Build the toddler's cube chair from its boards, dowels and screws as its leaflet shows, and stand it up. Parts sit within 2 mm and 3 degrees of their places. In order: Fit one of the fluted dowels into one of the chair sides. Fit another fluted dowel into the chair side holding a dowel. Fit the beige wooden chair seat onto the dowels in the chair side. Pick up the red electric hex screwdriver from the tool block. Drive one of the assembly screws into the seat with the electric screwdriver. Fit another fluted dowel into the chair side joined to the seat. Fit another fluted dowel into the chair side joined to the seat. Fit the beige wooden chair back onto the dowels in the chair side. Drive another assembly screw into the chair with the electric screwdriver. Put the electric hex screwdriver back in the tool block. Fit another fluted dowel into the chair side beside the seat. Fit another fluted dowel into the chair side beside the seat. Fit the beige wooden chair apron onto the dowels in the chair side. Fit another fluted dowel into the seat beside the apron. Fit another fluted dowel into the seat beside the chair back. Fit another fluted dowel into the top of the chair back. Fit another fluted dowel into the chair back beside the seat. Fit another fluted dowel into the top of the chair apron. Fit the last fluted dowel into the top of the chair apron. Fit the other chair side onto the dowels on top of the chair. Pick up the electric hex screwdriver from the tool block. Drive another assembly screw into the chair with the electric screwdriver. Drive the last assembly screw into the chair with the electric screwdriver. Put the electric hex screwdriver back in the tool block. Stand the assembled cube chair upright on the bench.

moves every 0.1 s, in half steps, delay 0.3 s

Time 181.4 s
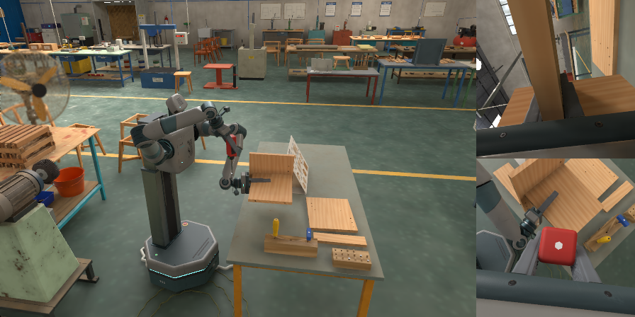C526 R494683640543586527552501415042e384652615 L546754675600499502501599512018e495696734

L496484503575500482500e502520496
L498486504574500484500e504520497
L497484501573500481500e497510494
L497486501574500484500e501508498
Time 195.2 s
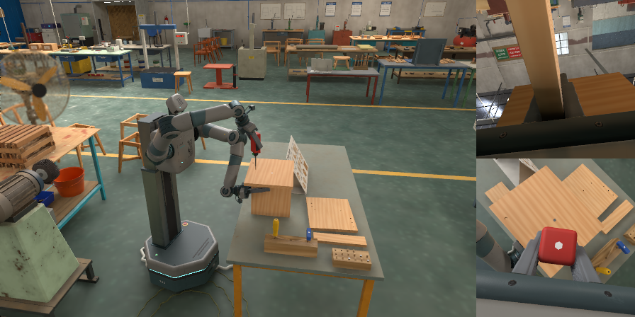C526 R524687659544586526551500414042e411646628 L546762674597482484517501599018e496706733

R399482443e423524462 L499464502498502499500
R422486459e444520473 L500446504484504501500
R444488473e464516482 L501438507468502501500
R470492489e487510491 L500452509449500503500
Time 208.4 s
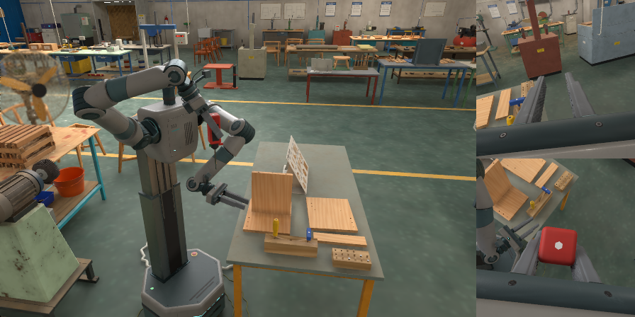C526 R481618524548587515530500405042e369586529 L507718558590518460460500408036e503648617

B549443474
B548444474
B547445474
B545446475
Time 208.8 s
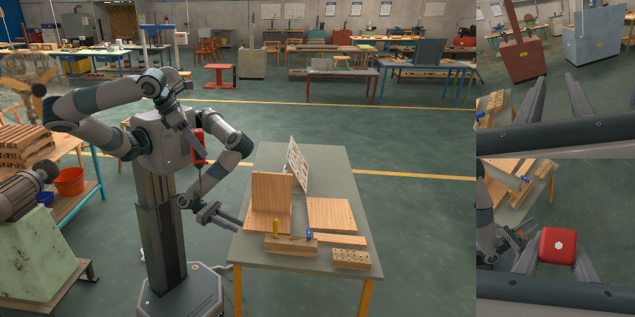C526 R470618486549587511523500403042e359586500 L499718517587518453453500412036e500648576

B543449476
B541451477
R498494508 B540454479
B538456480
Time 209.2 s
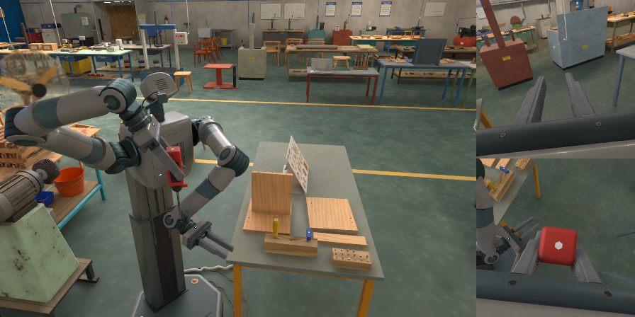C526 R458618451549587508515500401042e348586472 L489718480583518447446500416036e494648538

R502496505500500500500 B535460481
B532463483
B529466484
B526470486
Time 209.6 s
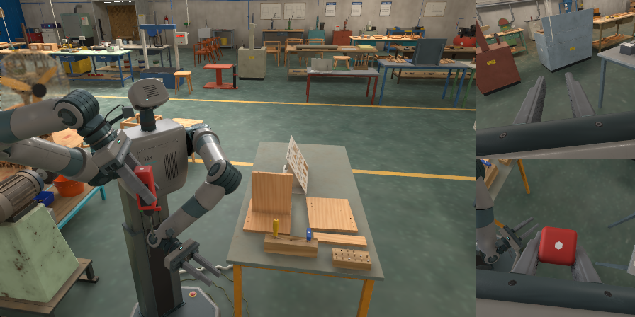C526 R445618422550587504509500400042e337586450 L478718449579518442441500419036e486648506

R498494508 B522474488
B519478490
B516482491
B512487493
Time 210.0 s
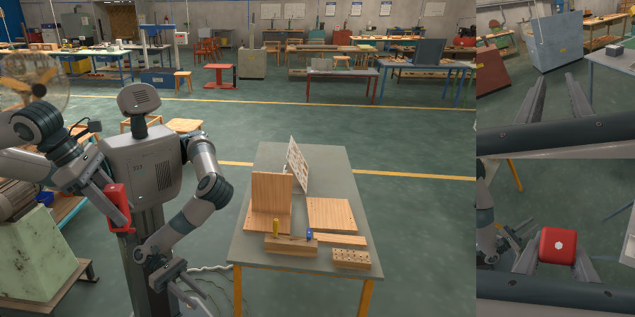C526 R435618402550586503505500400042e327586434 L469718428577518439438500422036e480648483

B508491496
B504495498
hold
hold
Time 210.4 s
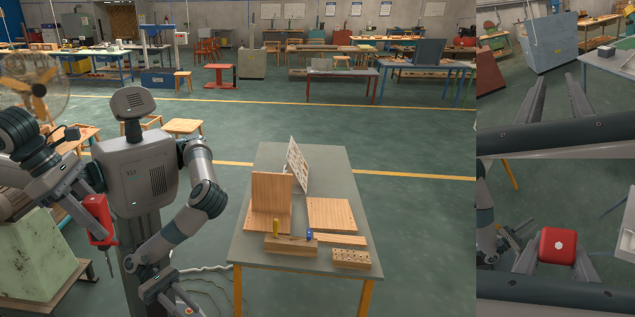C526 R429618392550586501502500400042e322586426 L464718417575518437436500423036e476648471

hold
hold
hold
hold
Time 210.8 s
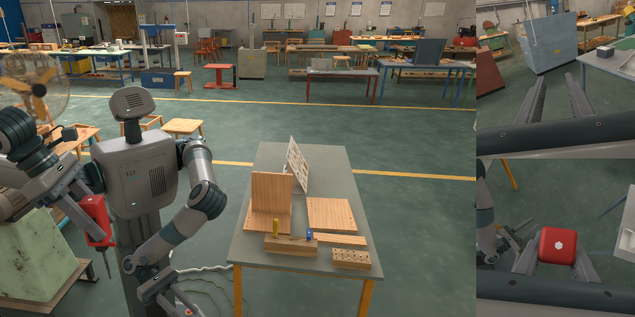C526 R429618392550587501502500400042e321586424 L464718416575518436435499424036e475648469

hold
L502498505502500501500
L502502505504498500500
R501494507 L503506504508498502500e508510502
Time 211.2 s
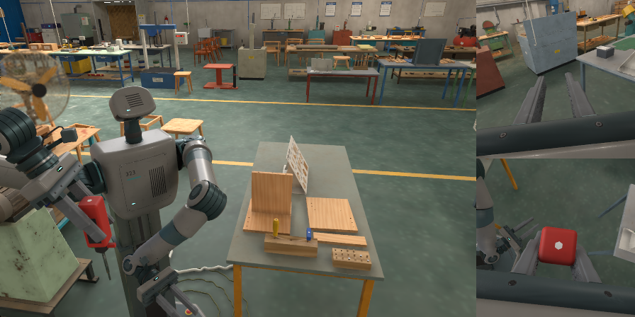C526 R429618391550587501502500400042e321586424 L464718416575518437435500424036e475648469

L502510501511498501500e514516503
L504512500512498502500e524520506
L504514500517498502500e521520504
L506520501519498503500e528524508
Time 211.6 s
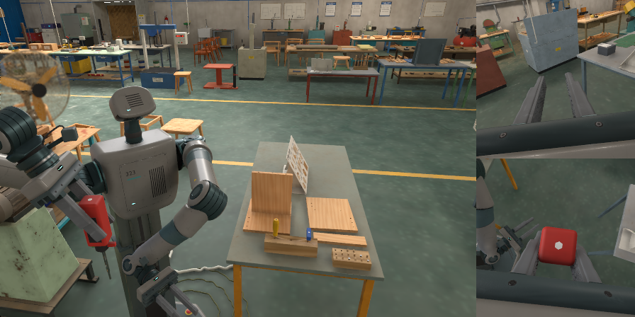C526 R429618392550587501502500400042e321586424 L464719416575521438436502423036e475649469

L507520499523498503500e531530509
L509524500525498504500e535534511
L512526499529498506500e536534512
L514528498530498507500e534536513
